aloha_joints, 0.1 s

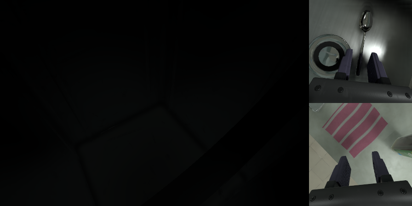R joints 83 64 -95 137 -112 56 22, 404 -185 1106, 29 41 -86, 82 -58 0, 46. L joints 55 34 -101 32 -32 55 -113, 568 355 776, 10 -60 -80, -99 -17 1, 33. Torso joints 462. Base. Camera -58 29 1756, 56 -36 -75, -55 -84 -1
[0.951, 0.586, -1.761, 0.559, -0.557, 0.957, -1.973, 0.35, 1.443, 1.115, -1.654, 2.384, -1.950, 0.981, 0.389, 0.49, 0.462, 0.000, 0.000, 0.000]

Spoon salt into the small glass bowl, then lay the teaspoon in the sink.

[0.990, 0.645, -1.781, 0.679, -0.580, 0.918, -1.919, 0.35, 1.442, 1.114, -1.654, 2.383, -1.951, 0.981, 0.390, 0.49, 0.462, 0.000, 0.000, 0.000]
